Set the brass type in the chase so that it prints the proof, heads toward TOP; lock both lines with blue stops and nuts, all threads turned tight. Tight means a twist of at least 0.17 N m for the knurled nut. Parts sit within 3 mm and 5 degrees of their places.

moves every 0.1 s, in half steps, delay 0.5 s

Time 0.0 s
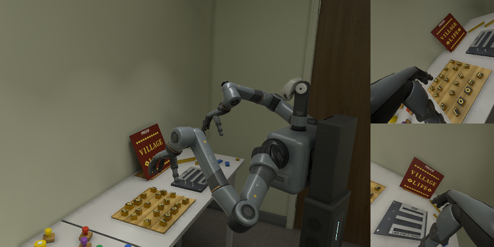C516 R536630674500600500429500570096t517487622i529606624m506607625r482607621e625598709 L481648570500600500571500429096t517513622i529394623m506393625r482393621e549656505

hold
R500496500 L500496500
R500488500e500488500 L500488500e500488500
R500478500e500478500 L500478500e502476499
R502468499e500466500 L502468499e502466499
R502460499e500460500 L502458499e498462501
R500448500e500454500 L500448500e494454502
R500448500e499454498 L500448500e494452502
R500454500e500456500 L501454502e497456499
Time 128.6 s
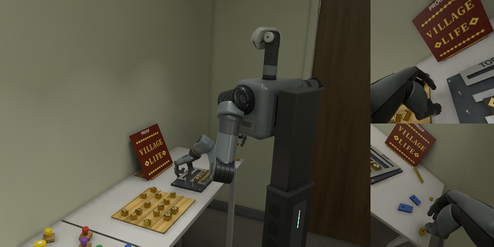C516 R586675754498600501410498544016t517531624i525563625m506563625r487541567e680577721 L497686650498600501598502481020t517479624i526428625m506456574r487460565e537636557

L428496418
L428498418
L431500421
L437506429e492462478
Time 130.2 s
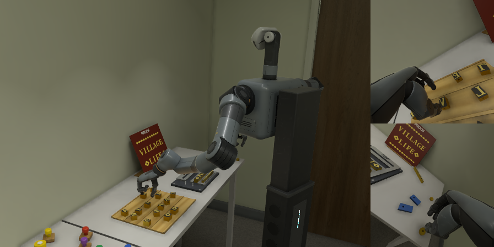C516 R586675754498600501410498544016t517531624i525563625m506563625r487541567e680577721 L457688605497600501598503482020t517479624i526428625m506456575r487460566e532609531

L500522500
L500512500
hold
hold
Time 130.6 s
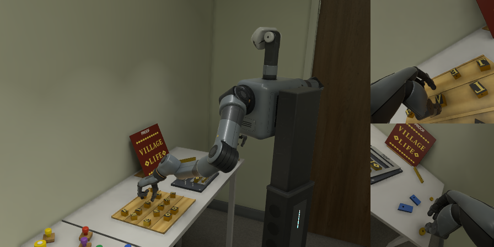C516 R586675754498600501410498544016t517531624i525563625m506563625r487541567e680577721 L458695605497600501598503482020t517479624i526428625m506456575r487460566e534613533

Lt500497500i500502500
Lt500495500i500504500
Lt500495500
Lt500495500i500504500
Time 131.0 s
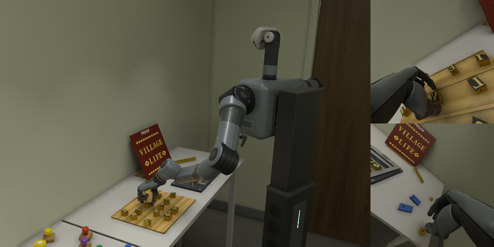C516 R586675754498600501410498544016t517531624i525563625m506563625r487541567e680577721 L458699605497600502598503482020t517479624i526428625m506456575r487460566e534616535

Lt500495500i500504500
Li500504500
Lt500500499i500499500
Lt501496499i500503499m500500499
Lt501492498i500507498m500500497r500500497
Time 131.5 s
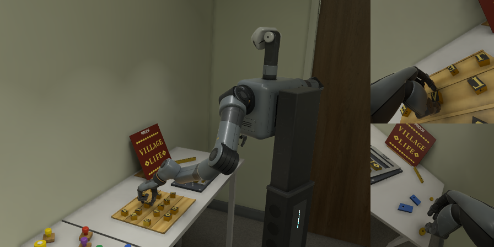C516 R586675754498600501410498544016t517531624i525563625m506563625r487541567e680577721 L458699605497600502598503482015t517475624i525432625m506456575r487460566e534616535

Lt501490497i499510497
Lt501491498m500500497r500500497
Lt501491498m500500497r500500497
Li499509498m500500497r500500497
Lm500500497
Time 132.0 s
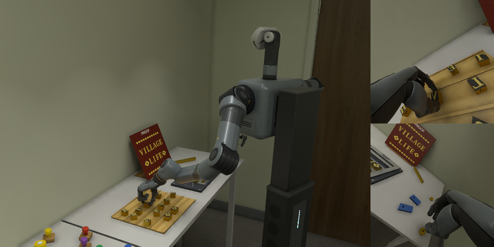C516 R586675754498600501410498544016t517531624i525563625m506563625r487541567e680577721 L458699605497600502598503482012t517473623i525433625m506456575r487460566e534616535

Lt502491498m500500497r500500497
L500496500
L500486500m500500497r500499497
L502470501e493482489
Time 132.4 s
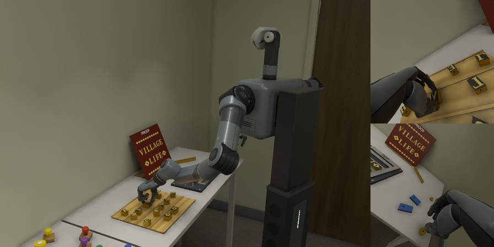C516 R586675754498600501410498544016t517531624i525563625m506563625r487541567e680577721 L458699605497600502598503482010t516471623i525435624m506456571r487460563e534616535

L506448508m500500497e490472484
L513434522m500499498r500499499e489474485
L531446550498500499500e489498501
L549470575e488524521
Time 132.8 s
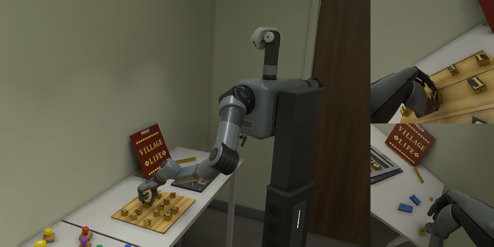C516 R586675754498600501410498544016t517531624i525563625m506563625r487541567e680577721 L458699605497600502598503482010t516471623i525435625m506456567r487460559e534616535

L558488590500500497500
L558498593498500496500
L558500593
L558500593500502497500e488556558
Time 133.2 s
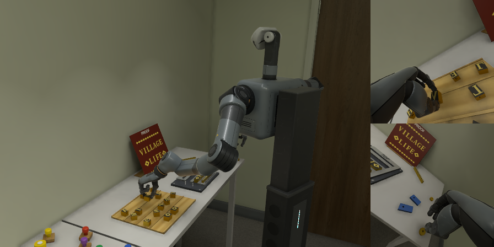C516 R586675754498600501410498544016t517531624i525563625m506563625r487541567e680577721 L459689607497600502598503482010t516471623i525435625m506456564r487458557e533611532

L558500593501502496500e487552562
L556500592e491552570
L558500593498500496500e497550576
L559502591e500548581
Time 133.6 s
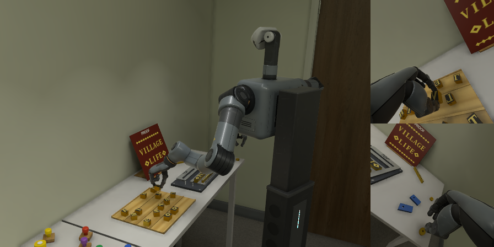C516 R586675754498600501410498544016t517531624i525563625m506563625r487541567e680577721 L470685625499600500598502483010t516471623i525435625m506455564r487458557e531619539

L559500591500502497500e503542583
L559500591501502496500e505538585
L558500593e505532590
L556500592500500497500t503491498i499510497r500499499e508526593
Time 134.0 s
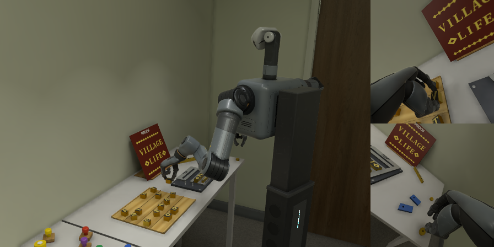C516 R586675754498600501410498544016t517531624i525563625m506563625r487541567e680577721 L483685645500600500598500482010t516471623i525435625m506455564r487458557e529631553

L559500591498500496500e512520594
L559500591e515514594
L558500593500502497500e501504592
L558500590500502497500e491494592
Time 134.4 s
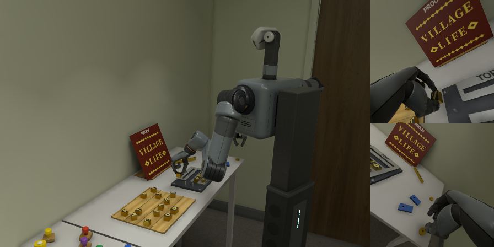C516 R586675754498600501410498544016t517531624i525563625m506563625r487541567e680577721 L496685665502600499598497481010t516471623i525435625m506455564r487458557e529641571

L554506585500502497500e500492587
L546514575500500497500e515492575
L531522550e516494550
L516524524501500498500
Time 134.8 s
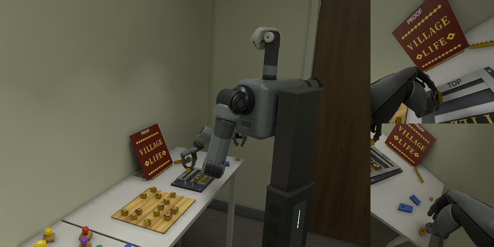C516 R586675754498600501410498544016t517531624i525563625m506563625r487541567e680577721 L508686685504600498598496482010t517472623i525435625m506455564r486457556e532645591

L505516507
hold
hold
hold
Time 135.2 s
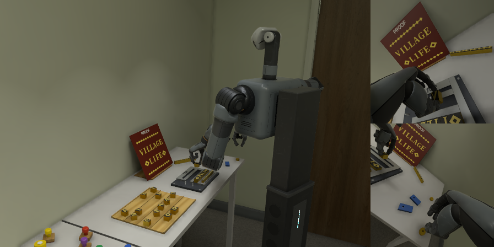C516 R586675754498600501410498544016t517531624i525563625m506563625r487541567e680577721 L520687703506600497598494481010t517472623i525435625m506455564r486457556e532644610

L501500498
L501504498500502500500
L500508497500504500500
L498510499
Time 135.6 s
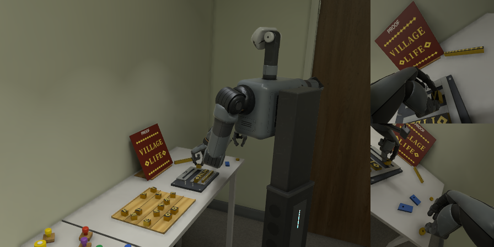C516 R586675754498600501410498544016t517531624i525563625m506563625r487541567e680577721 L522691707506600498598493481010t517472623i525435625m506455564r486457556e533643613

L498510499
L499510502
L500512500
L502510501
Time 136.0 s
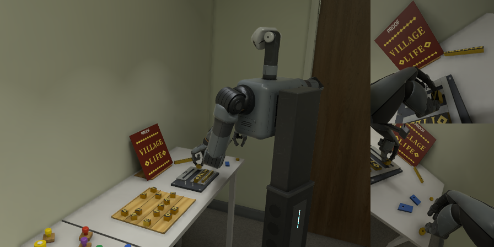C516 R586675754498600501410498544016t517531624i525563625m506563625r487541567e680577721 L522691706506600498598493480010t517472623i525435625m506455564r486457556e533643613

L500508503
L497506503502500501500
L500506503503500505500
L504508501505500512500
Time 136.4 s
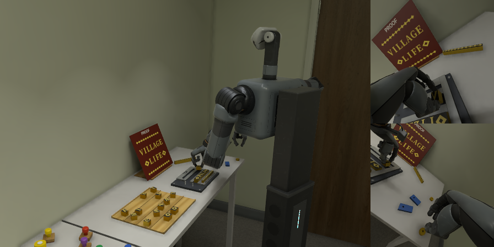C516 R586675754498600501410498544016t517531624i525563625m506563625r487541567e680577721 L522694706506600497598493479010t517472623i525435625m506455564r486457556e533643612

L504510498507500514500
L504510498507500511500
hold
L500502500500500503500
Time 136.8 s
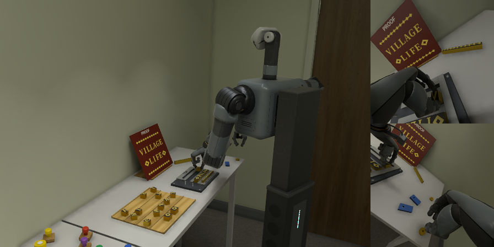C516 R586675754498600501410498544016t517531624i525563625m506563625r487541567e680577721 L522696707506600498598494479011t517472623i525435625m506455564r486457556e533643613

hold
hold
Lt502492498i500506498
Lt501497500i500502500
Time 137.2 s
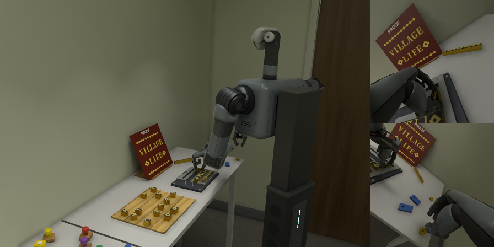C516 R586675754498600501410498544016t517531624i525563625m506563625r487541567e680577721 L523698707498600502598503479011t517472623i525436624m506455564r486457556e534644611

Lt500501500i500499500
Lt500501500i500499500
Lt500502500i500498500
Lt500502500i500498500
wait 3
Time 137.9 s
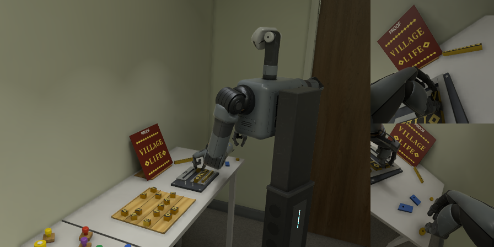C516 R586675754498600501410498544016t517531624i525563625m506563625r487541567e680577721 L523698707497600502598504479013t516474624i525434625m506455564r486457556e534644612

Lt501502500
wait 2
L498486499
L497466495500502500500
L485450477500518500500m500501503r500501503e461500462
L472446456500538500500t500503500i500497500m500500506r500501505e430494428
L457462433500554500500m500500506r500501505e418484392
L449484421502562501500i501497500m500500506r500501505e415468371
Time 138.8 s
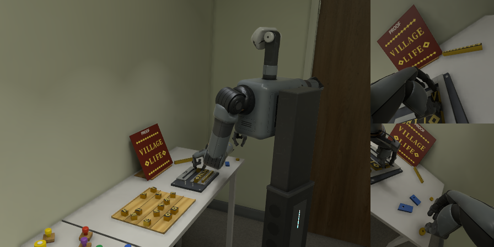C516 R586675754498600501410498544016t517531624i525563625m506563625r487541567e680577721 L522698707497600502598504479015t517475623i525432625m506455564r486457556e534644612

L447496414502566501500m500500505r500501505
L449496415500566500500m500501504r500501505
L447496417500566500500m500500503
L447498417500564500500r500501502e422384398
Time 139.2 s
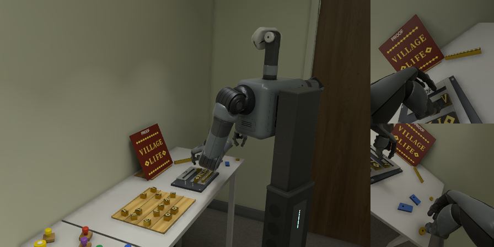C516 R587675754498600501410498544016t517531624i525563625m506563625r487541567e680577721 L520689702497600503594504465017t517477623i525432625m506456566r487458558e526643603

L446500415500564500500m500500501
L446500415498566499500
L446500415498566499500
L446498421501562498500
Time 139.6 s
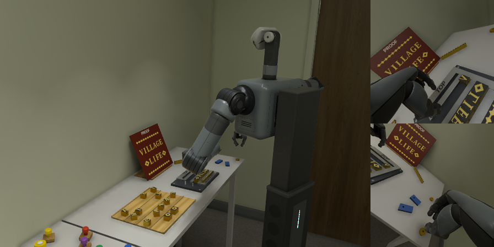C516 R586675754498600501410498544016t517531624i525563625m506563625r487541567e680577721 L509686684498600504567504426020t517479623i526429625m506456573r487459565e508633575

L456498440501544498500
L471500463500528500500
L481502473498520499500
L484500476498518499500
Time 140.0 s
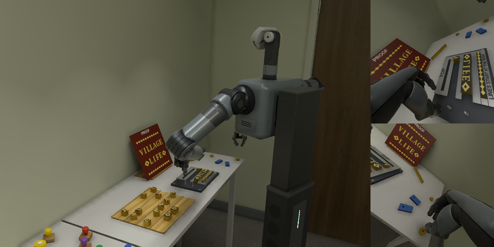C516 R586675754498600501410498544016t517531624i525563625m506563625r487541567e680577721 L498686666500600504524504403020t517479623i526429625m506456575r487460567e493606557

L484500476499518502500
L484502476499518502500
L482500475500520500500
L479498469500524500500
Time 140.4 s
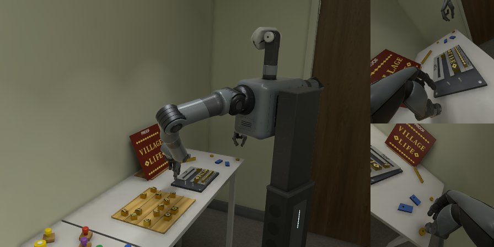C516 R586675754498600501410498544016t517531624i525563625m506563625r487541567e680577721 L490686652502600505489505401020t517479623i526429625m506456575r487460567e485583557

L474500463497528500500e486464538
L477502459497530500500
L478502455498530499500
L465500445500540500500e498496506
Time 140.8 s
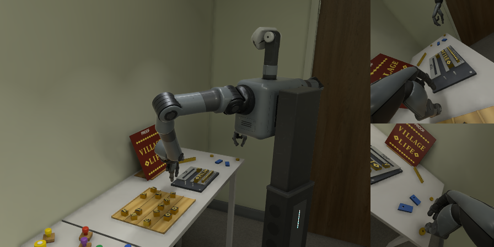C516 R586675754498600501410498544016t517531624i525563625m506563625r487541567e680577721 L486686647503600504476505403020t517479623i526429625m506456575r487460567e480573563

L454500430500556500500e497508503
L449500415498564499500e498518499
L447500414498566499500e497526500
L447502414497566500500e496526505
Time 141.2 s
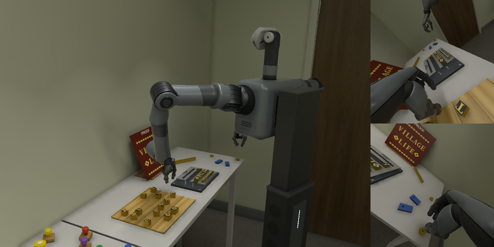C516 R586675754498600501410498544016t517531624i525563625m506563625r487541567e680577721 L481685640503600503457504410020t517479623i526429625m506456575r487460567e478565571

L447500417497566500500e494526510
L447500417497566500500e493518518
L447500417499564502500
L449504424500562500500
